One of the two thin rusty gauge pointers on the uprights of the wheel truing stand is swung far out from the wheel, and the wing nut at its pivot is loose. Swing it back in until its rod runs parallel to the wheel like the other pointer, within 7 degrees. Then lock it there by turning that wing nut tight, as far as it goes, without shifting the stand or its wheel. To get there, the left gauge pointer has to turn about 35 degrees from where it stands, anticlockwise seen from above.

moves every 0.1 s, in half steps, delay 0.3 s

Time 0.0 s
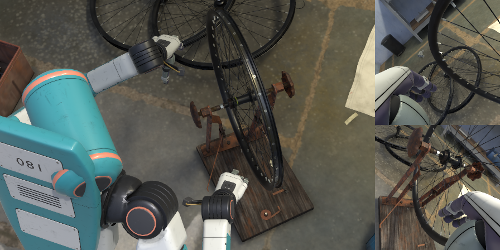C563 R500915401500600500531500595093t515490622i521603619m504605623r487605619l472601598e487861296 L464875486500600500468500405093t515510622i521397619m504395623r487394619l472399598e382863447

hold
R500506500 L500506500e507516490
R499522497e496516500 L500524500e520546476
R499538497497500501500e493530501 L501542498497500501500e528572469
R498546499e490536502 L500550500e531580466
R500548500e490536502 L500550500e529576465
R500544500e490532502 L498544499e528570467
R502534501503500499500e493528501 L500530500e530562472
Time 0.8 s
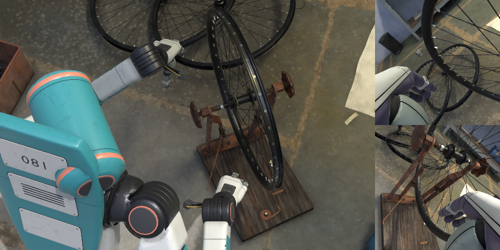C563 R499922401500600499532501595093t515490622i521603619m504605623r487605619l472601598e486864297 L464882486500600499468499405093t515510622i521397619m504395623r487394619l472398598e386872443

R501516503e496520498 L500510500503500499500e535546476
Re498510499 L500498500e524522480
R500496500
L501498498502500501500
hold
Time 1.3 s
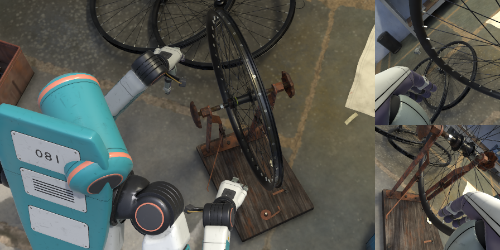C563 R500931401500600500531500595093t515490622i521603619m504605623r487605619l472601598e484873297 L464891486500600499468499405093t515510622i521397619m504395623r487394619l472398598e394890435

hold
R484506510501498494500
R461518524499494482500
R447524535499490473500
R442526541499488469500
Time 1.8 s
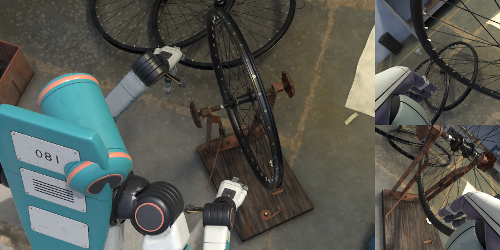C563 R500930402501600500531500595093t515490622i521603619m504605623r487605619l472601598e484873297 L464890486500600500468500405093t515510622i521397619m504395623r487394619l472398598e396891433

R442528546500488467500
R445528549499488469500e432542544
R451528550499488469500e468534542
R457530551500488467500e495532544
R462530549500486467500e512532547
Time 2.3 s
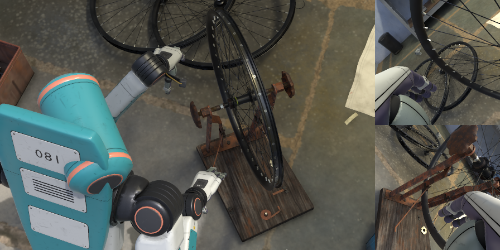C563 R486937412527596500521494598093t515490622i521603619m504605623r487605619l472602598e466885305 L464890486500600500468500405093t515510622i521397619m504395623r487394619l472398598e396891433

R469530549499486469500e523532550
R476530548501488470500e530530555
R485530548502488468500e515526553
R488530550499486469500e511526558
R489530552499486469500e519526564
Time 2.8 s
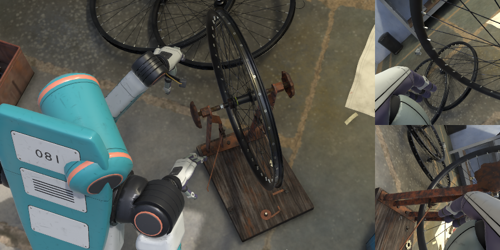C563 R476945427555583504507491599093t515490622i521603619m504605623r487605619l472602598e464895319 L464890486500600500468500405093t515510622i521397619m504395623r487394619l472398598e396891433

R496532557499488469500e515522568
R497532560499488469500e519520575
R500532562499488469500e520518577
R507532562501488470500e510514575
R505528562500488471500
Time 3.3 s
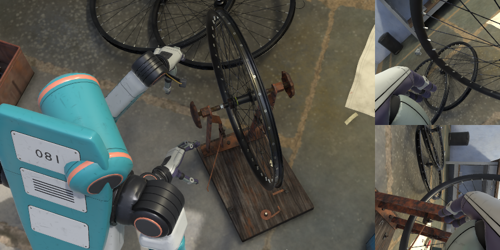C563 R474953442577563512492492599093t515490622i521603619m504605623r487605619l472602598e468902336 L464890486500600500468500405093t515510622i521397619m504395623r487394619l472398598e396891433

R507526558499488473500
R509524552499490478500
R512522547500492480500
R510518542499492482500
R511516538499492484500
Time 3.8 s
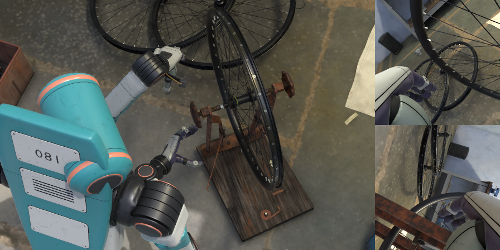C563 R477961459590539521479496598093t515490622i521603619m504605623r487605619l472602598e470905356 L464890486500600500468500405093t515510622i521397619m504395623r487394619l472398598e396891433

R507512527500496491500
R504504511500498496500
hold
hold
R502500501
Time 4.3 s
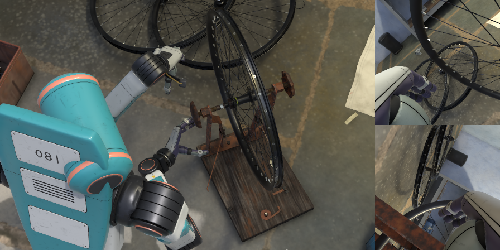C563 R479965469593526525474500596093t515490622i521603619m504605623r487605619l472602598e469905370 L464890486500600500468500405093t515510622i521397619m504395623r487394619l472398598e396891433

R513508506
R524512511
R529510513
R532508512
R532504512
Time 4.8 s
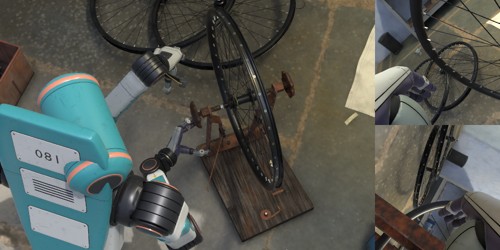C563 R481966470593525526473500596093t515490622i521603619m504605623r487605619l472602598e469905371 L464890486500600500468500405093t515510622i521397619m504395623r487394619l472398598e396891433

R530500511
R526500510
R524500509
R521498507
R519498506
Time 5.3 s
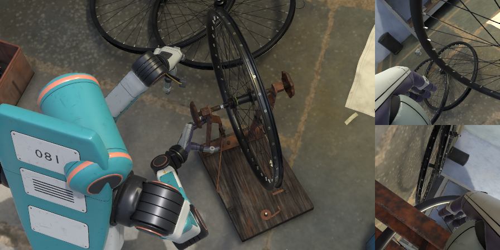C563 R489968473593525526473500596093t515490622i521603619m504605623r487605619l472602598e473904375 L464890486500600500468500405093t515510622i521397619m504395623r487394619l472398598e396891433

R514498504
R510498502
hold
R502500501
hold
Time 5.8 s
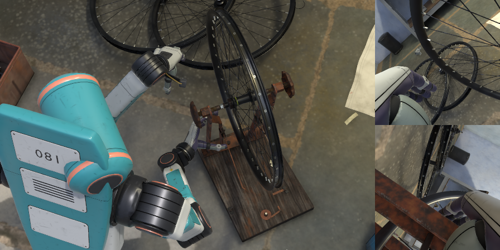C563 R494967475593525526473500596093t515490622i521603619m504605623r487605619l472602598e475904376 L464890486500600500468500405093t515510622i521397619m504395623r487394619l472398598e396891433

hold
R497494501t500502500i500499501m500498500r500498500l500499501
R497490503t500505500i500496501m500495500r500495500l500497502
R497490501t500508500i500492502m500492500r500492500l500494503
R497490501t500510500i500491503m500490500r500490500l500493504
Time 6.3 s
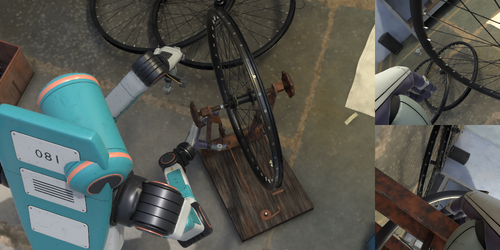C563 R495967475593525526473500596093t515490622i521603619m504605623r487605619l472601598e476903376 L464890486500600500468500405093t515510622i521397619m504395623r487394619l472398598e396891433

R497490501t500511500m500489500r500490500l501492504
R497492501t500511500i500494502m500489500r500489500l501493503
Rt500511500i500493501m500489500r500489500l501493503
R499498502t500509500i500491501m500489500r500489500l500492503
Rt500507500i500490500m500489500r500489500l500491503
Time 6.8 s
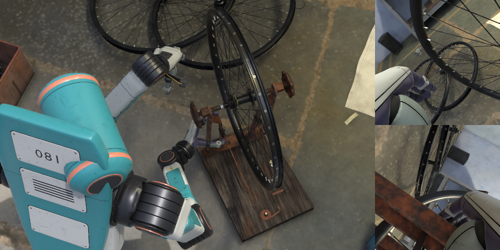C563 R494965475593526526473500596075t515503622i521593622m504592623r488592620l472592603e476904375 L464890486500600500468500405093t515510622i521397619m504395623r487394619l472398598e396891433

R499498502t500505500i500489500m500489500r500489500l500490502
Rt500505500i500489500m500489500r500489500l500490502
R499498502t500506500i500489500m500495500r500494500l500489501
Rt500507500i500490500m500495500r500494500
R499500502t500496500i500495500m500496500
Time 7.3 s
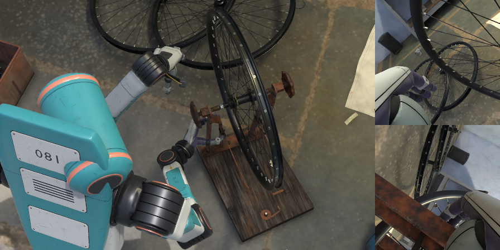C563 R494965476593525526473500596046t515515622i521578623m504574623r488574620l472578607e476904375 L464890486500600500468500405093t515510622i521397619m504395623r487394619l472398598e396891433

R498500504t500501499i500499500m500499500r500496500l500497500
R498498504t502519495i499491498m500496498
Rt504537487i499482495m500491496r500498500l500498500
R497498501t505543481i499478493m500489495
R498498504t504536483
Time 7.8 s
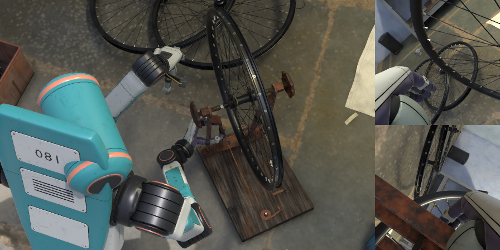C563 R493965476593525526473500596037t515516622i521568623m504568623r488566620l472568608e475904376 L464890486500600500468500405093t515510622i521397619m504395623r487394619l472398598e396891433

Rt504536483i500482494m501485495r500497500l500496500
Rt503529487i500485495m501489497r500495500l500494500
R505496509t502524491i500495499m500494500
Rt501518494i500499500m500497500r500495498
Rt500511497i500503501m500500501r500495498
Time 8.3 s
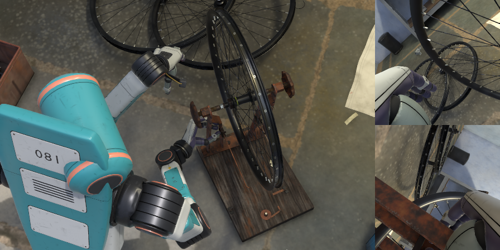C563 R492965476593526525474500596011t517531619i520552619m504560620r488564620l472565608e475904376 L464890486500600500468500405093t515510622i521397619m504395623r487394619l472398598e396891433

Rt499506499i500505502m500501501r500496499
R507498508t499502500i500506502m500503502r500499500
Rt499500500i501506501
Rt499499500i501505501m500503501r500499500
R511498505t499499500m500502500
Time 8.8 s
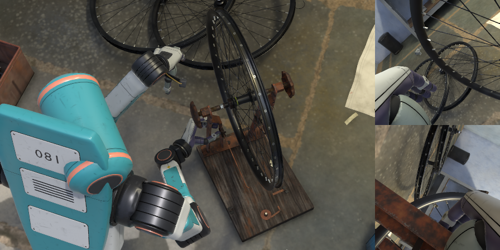C563 R492965476593526525474500596014t517528620i520557621m504559621r487560619l472561608e474904376 L464890486500600500468500405093t515510622i521397619m504395623r487394619l472398598e396891433

Rt498503502i500506501m500505501r500507500l501508500
R510498502500500500500
Rt497505501l500506500
Rt497503501i500502500m500503500r500504500l500503500
R511498501t497499501i500505500m500505500r500506500l500505500
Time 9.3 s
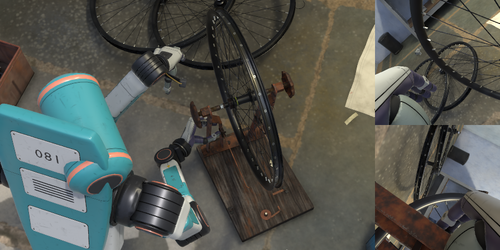C563 R491965477593526525474500596024t517525622i521565623m504565623r487563620l472565608e474904377 L464890486500600500468500405093t515510622i521397619m504395623r487394619l472398598e396891433

R509498500t497495500i500508500m500508500r500508500l500508500
R510498498t497489500i500511500m500510500r500510500l500510499
Rt496487499r500508500l500508499
R512498499t496486500m500505500
R506500501t500495499
R504500502t502501500
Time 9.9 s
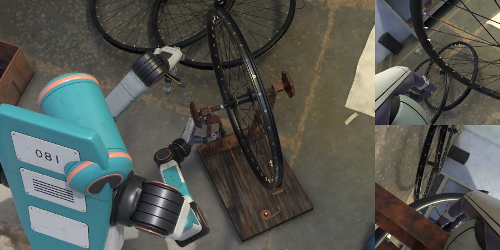C563 R491965477593526525474500597034t516525622i521574623m504574623r487575620l472576607e474904377 L464890486500600500468500405093t515510622i521397619m504395623r487394619l472398598e396891433

R503498503
hold
hold
hold
Rt500503500i500503500m500496500r500496500l500497501
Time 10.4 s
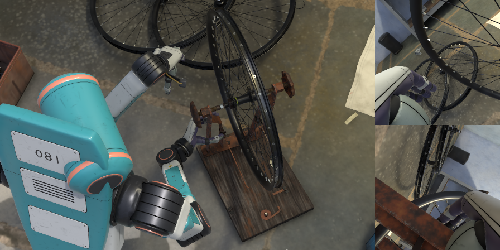C563 R493965477593526525474500596049t514515622i521579623m504579623r487580619l472581607e475903377 L464890486500600500468500405093t515510622i521397619m504395623r487394619l472398598e396891433

Rt500507500i500500499m500492500r500493500l500493501
R498500499t500510500i500496500m500489500r500490500l500490501
Rt500503500i500493500m500494500r500495500l500495501
Rt501498500i500491500m500495500r500495500l500496500
R500498500r500496500l500497500
Rt501502499m500499499l500496500
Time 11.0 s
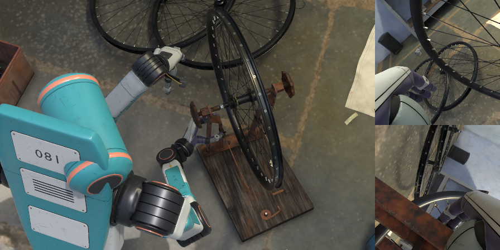C563 R493965477593526525474500596038t514520623i521577623m504570623r487571620l472573608e475903377 L464890486500600500468500405093t515510622i521397619m504395623r487394619l472398598e396891433

Rt501512498i500495499m500498499l500498500
Rt501513498i500495499m500497499
Rt500509499m500498500r500496500l500496500
Rt501508498i500498500m500498500l500496500
Rt501510498i500498500m500498500r500496500l500496500
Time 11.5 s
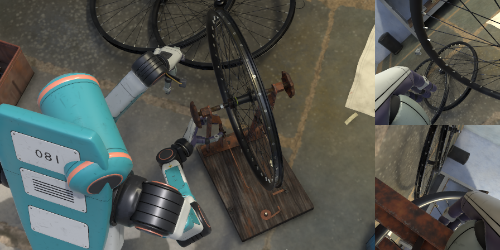C563 R493965477593526525474500596030t515522622i521568623m504566622r487567620l472569608e475904377 L464890486500600500468500405093t515510622i521397619m504395623r487394619l472398598e396891433

Rt501511497i500497499r500497500
Rt501513497i500496499m500497499l500498500
R500498504t501514497m500497499
Rt501515496i500496500m500496499r501497499
Rt502517496
R499498506t502518495
hold
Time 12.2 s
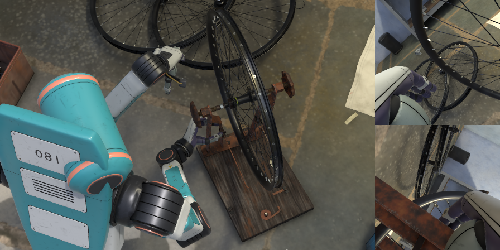C563 R493965477593526525474500597025t515523622i521563622m504564622r487562620l472563608e475904377 L464890486500600500468500405093t515510622i521397619m504395623r487394619l472398598e396891433

hold
R501498507
R500498509
R502496510t502519495r500499500
R501496512m500498499
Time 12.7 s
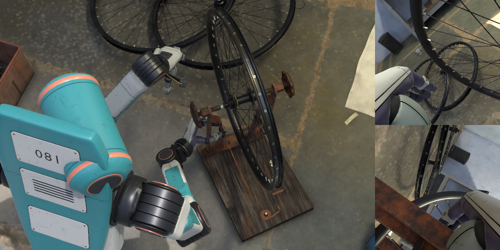C563 R493965477593526525474500597025t515523622i521562622m504563622r488561619l472563608e475904377 L464890486500600500468500405093t515510622i521397619m504395623r487394619l472398598e396891433

hold
Rt503521494r500498499
Rt503523493i500498499
Rt503524493
Rt503525492i500497499r500499500
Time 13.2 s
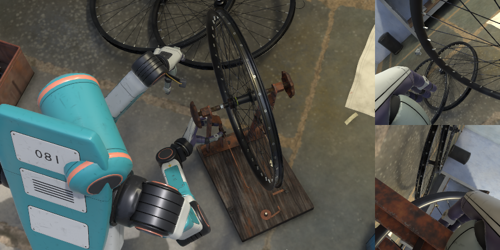C563 R493965477593526525474501597025t515522622i521561622m504562622r488560619l472563608e474903377 L464890486500600500468500405093t515510622i521397619m504395623r487394619l472398598e396891433

R500496513t503526491m500498499
R500496515t504527491i499496499
R499496517t504529490
Rt504531489
Rt504531490i500493498m500496499r500498499
Rt504532489
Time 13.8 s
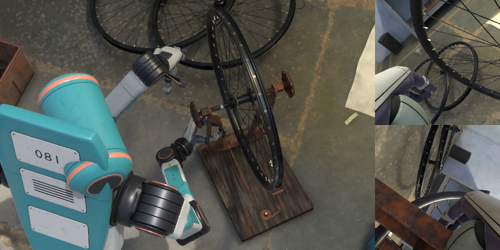C563 R493965477593526524475501597025t514521622i521560621m504561622r488559619l472563608e474903378 L464890486500600500468500405093t515510622i521397619m504395623r487394619l472398598e396891433

R501494518t504533489i500493498
Rt505534488
Rt505536487i500496499m501496498
R501494518t505537486i500496498
R499494522t505538485i500495498r500499500
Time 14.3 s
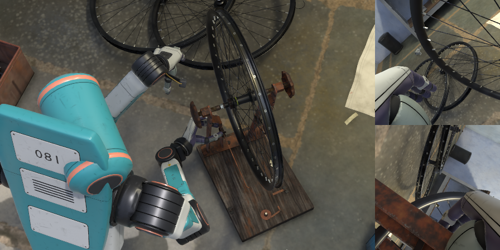C563 R493965478594526524475501597022t513520622i520555620m504560621r488558618l472563608e474903378 L464890486500600500468500405093t515510622i521397619m504395623r487394619l472398598e396891433

R498494523t506539484i500495498m500496498
Rt506541483i500495498r500499500
R499492522t506542483m500497499
Rt507543482i500495498m500497499
Rr500501500
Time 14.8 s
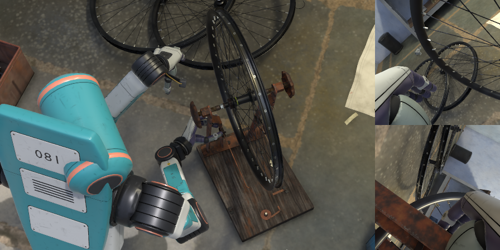C563 R493966478594526524475501597021t513518622i520552619m505557620r488557618l472563608e473903379 L464890486500600500468500405093t515510622i521397619m504395623r487394619l472398598e396891433

hold
hold
Rr500498500
Ri500499500
R498494519
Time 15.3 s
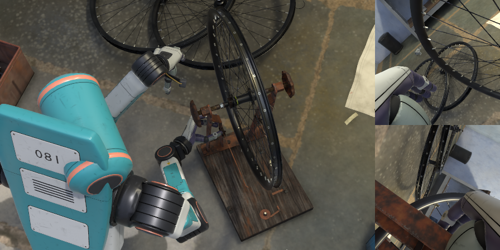C563 R493966479594526524475501597019t513520622i521550618m504558620r488557618l472563608e473903380 L464890486500600500468500405093t515510622i521397619m504395623r487394619l472398598e396891433

R498494519r500501500
Rr500502500
R498492519t506541483
Rr500499499
Rr500497499
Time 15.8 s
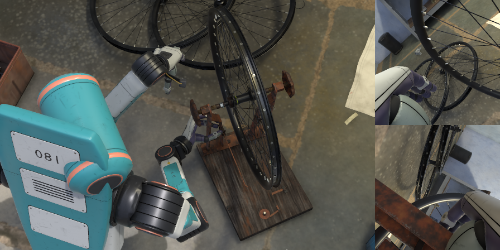C563 R493966479594526524475501597017t513521622i521547618m504559621r488558619l472563608e473903380 L464890486500600500468500405093t515510622i521397619m504395623r487394619l472398598e396891433

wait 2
R499494506t503522494m500498499r500499500
R502494496t500501500m500501500r500501500
R501494492t500498500i500501500l500501500
R501496489r500500499
R500498491t499498500i500500499m500499500r500500499l500502500
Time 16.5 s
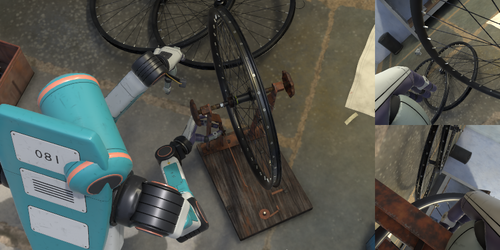C563 R493965479594526524475501597017t514522622i521548618m504559621r487558619l472563608e473903379 L464890486500600500468500405093t515510622i521397619m504395623r487394619l472398598e396891433

R500500491t500498500i500500499m500499499r500500499l500502500
Rt500495499i500504500m500502499r500504500l500506500
Rt501497500i500517504m500508500r500511500l501508500
R498500495t501497500i500527504m500513500r501512500l501510500
Rt501497500i500528503m500517500r501515500l501511499
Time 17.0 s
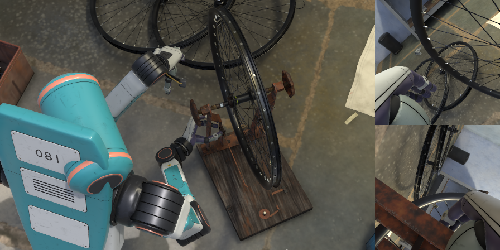C563 R493965477593526525474500596023t513519622i521551618m504564622r487562619l472565608e474903377 L464890486500600500468500405093t515510622i521397619m504395623r487394619l472398598e396891433

Rt501495500i500519501m500513500r500513501l500512498
Rt500494500i500510500m500508500r500510501l500509498
Ri500503500m500503501l499507498
Ri500499500
hold
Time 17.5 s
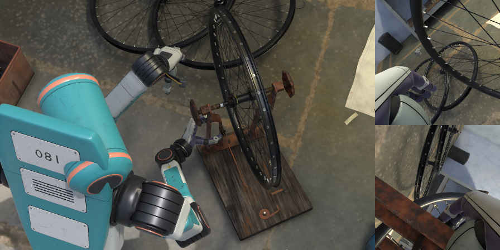C563 R492965476593526525474500596053t515514621i521583623m504582622r488580619l473580607e474904376 L464890486500600500468500405093t515510622i521397619m504395623r487394619l472398598e396891433

Ri500499500
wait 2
R502498505500502500500t500502500i500496500m500496500r500498500l501497501
Rt500505500i500492500m500493500r500494500l501494502
R502498505500502500500t500509500i500489500m500490500r500491500l500491502
R503500503t500510500i500489500m500489500r500489500l500490502
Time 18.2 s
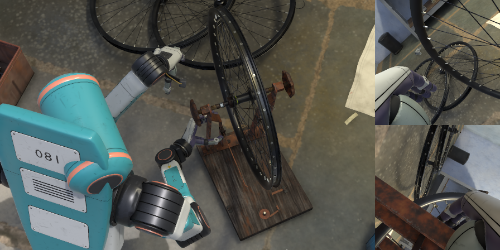C563 R492965477593526525474500596060t515510622i521585623m504585623r488585620l472586605e474904376 L464890486500600500468500405093t515510622i521397619m504395623r487394619l472398598e396891433

Rt500508500i500489500m500489500r500489500l500489501
R499498502t500506500i500495500m500495500r500494500l500495501
R498496504t500505500i500496500m500496500r500494500l500496500
R498498504t500506500l500497500
R498498504t501503499i500497499m500498499r500495500l500495500
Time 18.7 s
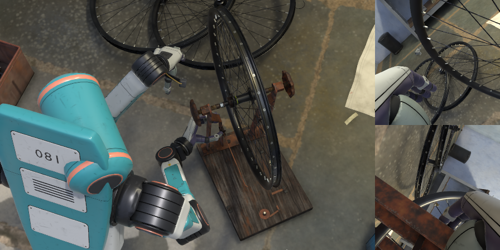C563 R493965478594526524475500597033t515521622i521569623m504569623r488571620l472572608e474903378 L464890486500600500468500405093t515510622i521397619m504395623r487394619l472398598e396891433

R498498504t501506498i500497499m500498499r500495500l500495500
R500498504t501508498i500495499m500496499r500495500l500495500
Rt501510498i500495500r500495499l500495500
Rt501510498
hold
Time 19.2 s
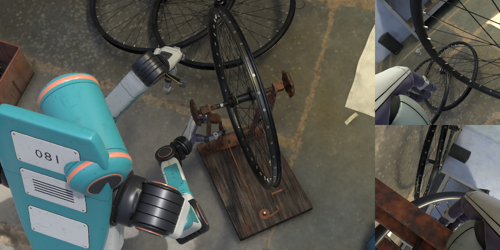C563 R493965478594526524475500597028t515522622i521565622m504566622r488564620l472566608e474903379 L464890486500600500468500405093t515510622i521397619m504395623r487394619l472398598e396891433

hold
hold
R500498504
R499498506
R499498508
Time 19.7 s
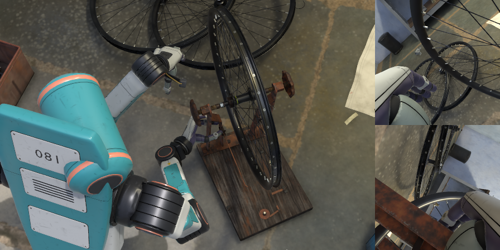C563 R493965478594526524475500597025t515522622i521561623m504563622r488560619l472562608e474903379 L464890486500600500468500405093t515510622i521397619m504395623r487394619l472398598e396891433

R500498509t501511498
hold
hold
hold
hold
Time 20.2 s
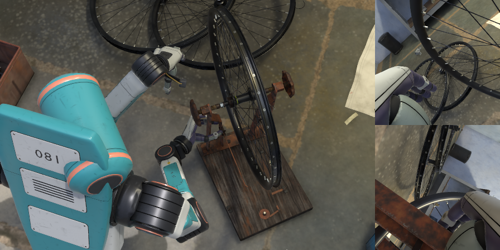C563 R493965479594526524475501597027t515520622i521560622m504563622r488560619l472562608e473903380 L464890486500600500468500405093t515510622i521397619m504395623r487394619l472398598e396891433

R500496509
R499496511
R499498511
R499498511
R499496511
hold
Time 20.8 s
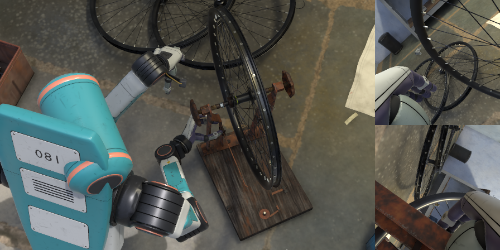C563 R492965479594526523476501597029t515518622i521560622m504563622r488560619l472562608e473903380 L464890486500600500468500405093t515510622i521397619m504395623r487394619l472398598e396891433

hold
Rt502518497i500499500m500499500
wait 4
Rt501513499
Rt502518498
hold
hold
hold
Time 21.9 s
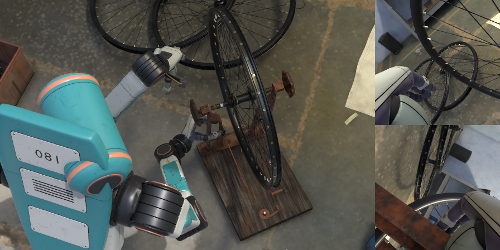C563 R492965480594526523476501597030t514516623i521559622m504562622r488560619l472562608e472903381 L464890486500600500468500405093t515510622i521397619m504395623r487394619l472398598e396891433

hold
hold
hold
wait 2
Rt501514498
Rt502522498
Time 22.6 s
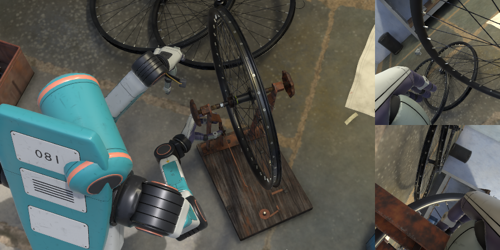C563 R492965480594526523476501597030t514516623i521559622m504562622r488560619l472562608e472903381 L464890486500600500468500405093t515510622i521397619m504395623r487394619l472398598e396891433

hold
hold
hold
Rt502522497
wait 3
Rt501516497i500499500m500501501l501498500
Ri500496499m500498501r500496500l500494499
Ri500496499m500497501l500494499
Rt501515497i500496499m500496500r500496500l500495499
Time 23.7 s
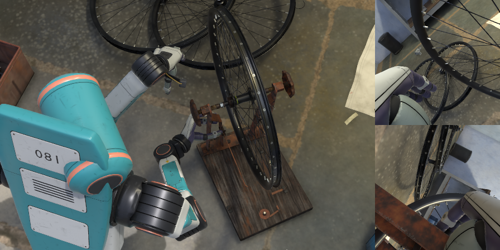C563 R492965480594526523476501597029t514517625i521559622m504562622r488560619l472562608e472903381 L464890486500600500468500405093t515510622i521397619m504395623r487394619l472398598e396891433

Rt501514497m500495500r500496500l500499500
Ri500498500m500495500r500496500
Rt501513498i500497499m500495500
Rt501512498m500495500r500498500l500499500
Rt502521496i500497499m500498499r500497500l500496499
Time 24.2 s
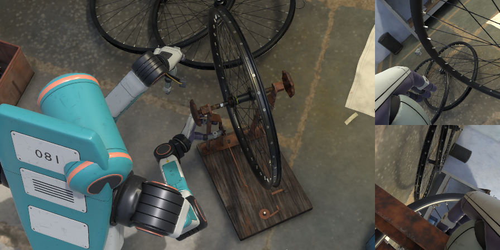C563 R492965480594526523476501597026t514515624i521554621m504557623r488554619l472555607e472903381 L464890486500600500468500405093t515510622i521397619m504395623r487394619l472398598e396891433

Rt504539488i499490496m500495497
Rt506553477i499482492m501491494r501495498
R502496510t507555473i499483491m501489493r501493497
R500496513t507553474i500489494m501487493r501491496
R500496515i500491495m500488494
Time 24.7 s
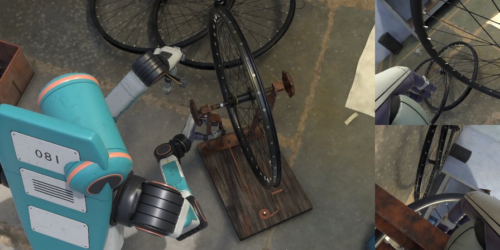C563 R492965480594526523476501597018t514517623i520546618m504554623r487552620l472552606e472903381 L464890486500600500468500405093t515510622i521397619m504395623r487394619l472398598e396891433

R500496515i500493496
Rt507553473i500492495m501490494r502494497
hold
hold
R501496512t503530492i500497498m499495498r500497499
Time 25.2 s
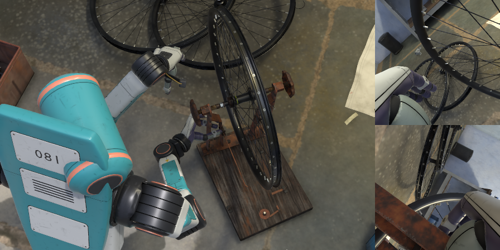C563 R492965480594526522477502597014t514518623i520541616m503553622r487551619l472552606e472903382 L464890486500600500468500405093t515510622i521397619m504395623r487394619l472398598e396891433

R504496506t500499500i500501500m498501501r499500500
R503496503m498503502l500501500
R504496500i500501501r500501500
R505498494t500501499m499503501l499502500
R504498491i500501501r500502500
